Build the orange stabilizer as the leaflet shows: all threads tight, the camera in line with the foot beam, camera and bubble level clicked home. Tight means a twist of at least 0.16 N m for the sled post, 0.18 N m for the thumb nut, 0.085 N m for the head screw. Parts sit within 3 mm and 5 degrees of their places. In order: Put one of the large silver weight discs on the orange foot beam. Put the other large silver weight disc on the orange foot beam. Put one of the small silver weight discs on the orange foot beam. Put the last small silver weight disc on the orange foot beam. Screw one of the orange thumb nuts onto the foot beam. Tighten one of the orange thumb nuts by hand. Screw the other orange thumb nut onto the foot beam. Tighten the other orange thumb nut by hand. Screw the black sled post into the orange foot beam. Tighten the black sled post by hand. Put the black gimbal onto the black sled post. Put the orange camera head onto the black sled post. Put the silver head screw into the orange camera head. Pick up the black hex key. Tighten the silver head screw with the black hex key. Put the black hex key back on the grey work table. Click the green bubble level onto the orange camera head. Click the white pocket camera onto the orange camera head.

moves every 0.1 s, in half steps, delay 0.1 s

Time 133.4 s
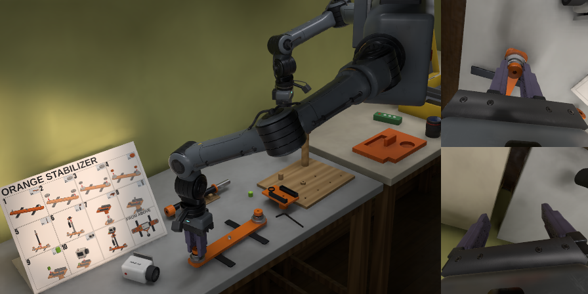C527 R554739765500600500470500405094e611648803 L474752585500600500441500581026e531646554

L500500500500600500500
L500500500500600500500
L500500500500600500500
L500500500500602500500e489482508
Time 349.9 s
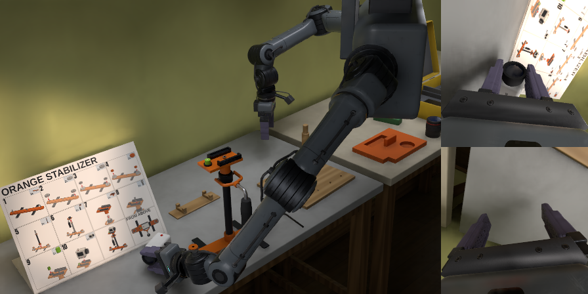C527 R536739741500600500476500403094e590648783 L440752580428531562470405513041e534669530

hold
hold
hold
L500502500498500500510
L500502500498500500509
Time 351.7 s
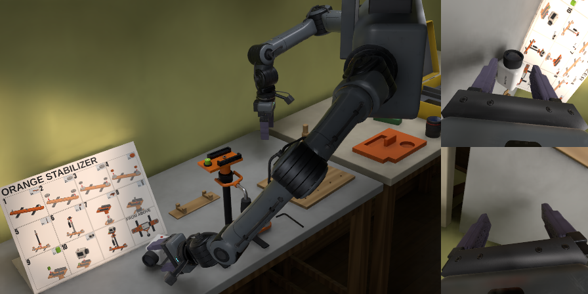C527 R536739741500600500476500403094e590648783 L448746578440561551445422528070e537650518

L497488527472498458500
L497488527472496460500
L497488525472494460500e441468546
L497488525472494458500e432466561
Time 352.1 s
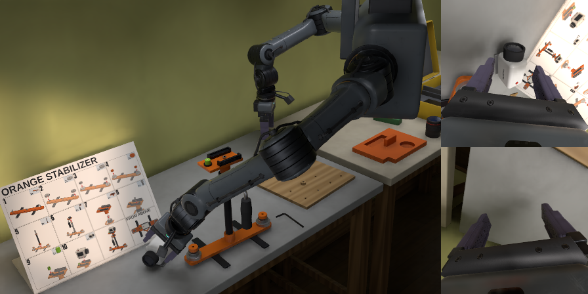C527 R536739741500600500476500403094e590649783 L448744583458583536426445539070e529642524

L496484523470494461500
L497484525470494461500
L499484525470492461500
L499482527470492461500
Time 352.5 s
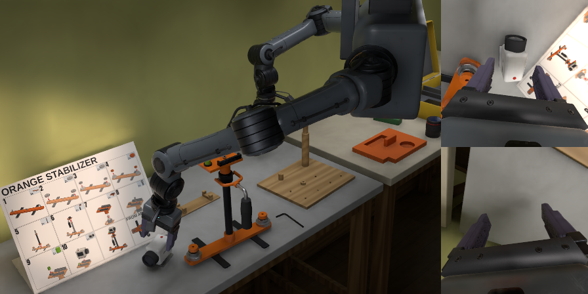C527 R536739741500600500476500403094e590649783 L447741587483598514413478544070e514636542

L499482525471494465500
L497488519481496477500
hold
hold
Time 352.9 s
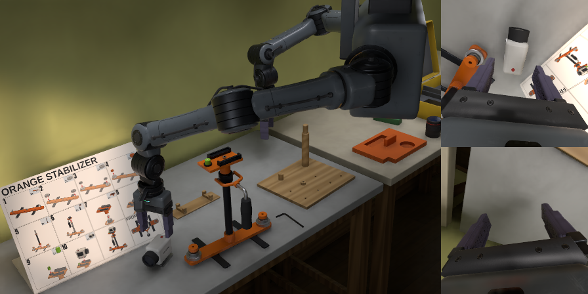C527 R536739741500600500476500403094e590649783 L447738591500600500410500543070e506635560

hold
L498532502500498500500
L498562500
L502564502
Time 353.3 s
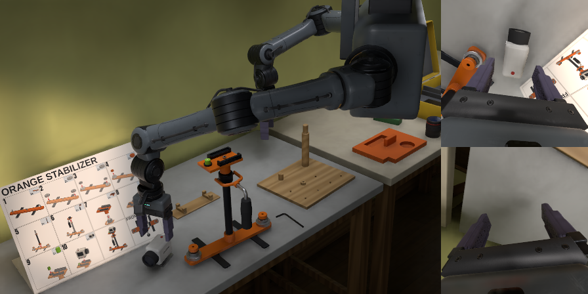C527 R536739741500600500476500403094e590649783 L447745591500600500409500542070e506640563

L500546500
L498530500
L498520500
L500510500
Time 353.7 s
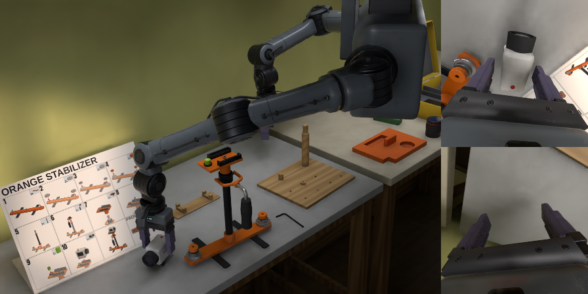C527 R536739741500600500476500403094e590649783 L447753591500600500409500542070e506645566

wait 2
L500500500500500500460
L500500500500500500460
L500500500500500500460
hold
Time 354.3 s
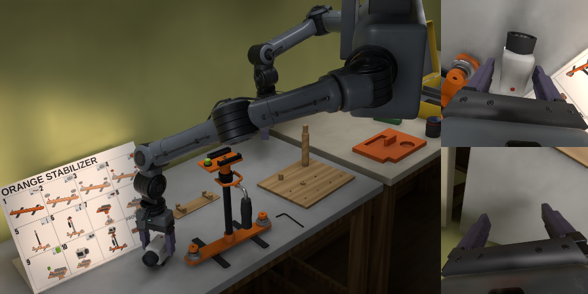C527 R536739741500600500476500403094e590649783 L447753591500600500409500542070e506645566

hold
L500500500500500500460
L500500500500500500490
L500500500500500500490
L500500500500500500490
hold
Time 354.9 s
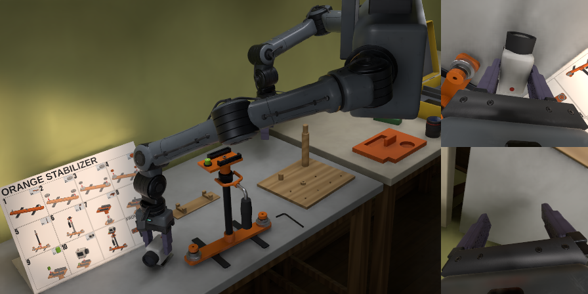C527 R536739741500600500476500403094e590649783 L447753591500600500409500542050e506645566

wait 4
L500472500
L502442500500504500500e498454480
L504420501500528500500
L515410505500558500500
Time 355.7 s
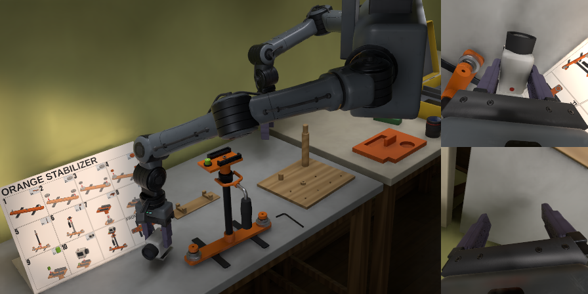C527 R536739741500600500476500403094e590648783 L448742591500600500414500550050e506637562

L526408507500578500500
L528410509500590500500e516438465
L528410509500594500500e517442470
L528408509500594498500
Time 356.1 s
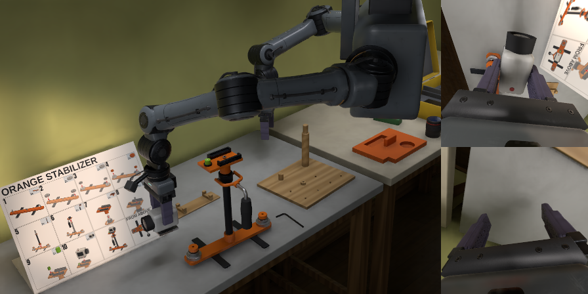C527 R536739741500600500476500403094e591649783 L454722593500600500463500593050e509622554

L528408509500594498500
L528410509500594500500
L530410509500592500500
L528410509500592500500
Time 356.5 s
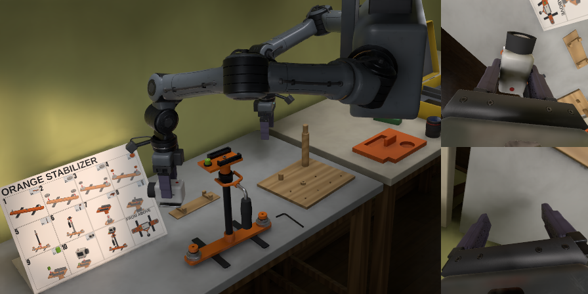C527 R536739741500600500476500403094e590649783 L461702595500600500534500594050e514608549

L528410509500594500500e528438495
L530410509500594498500e528438499
L530412511500594498500e530442498
L533418512500594500500e532446498
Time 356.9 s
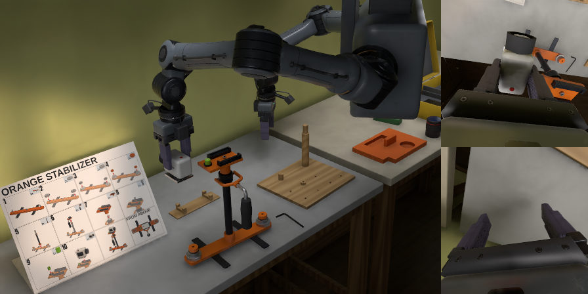C527 R536739741500600500476500403094e590649783 L468683597500600500588500547050e521595548

L541428513500594500500
L550438515500594500500
L561454519500594500500
L570470524500594498500
